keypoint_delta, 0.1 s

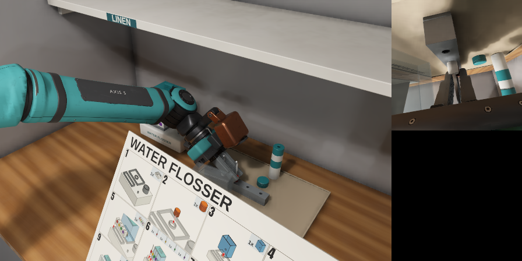R 100 545 609, 66 59 -46, 58 0 82, 12. Camera 1456, 0 56 83, 100 0 0

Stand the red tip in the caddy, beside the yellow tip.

R500497500502501504496501497
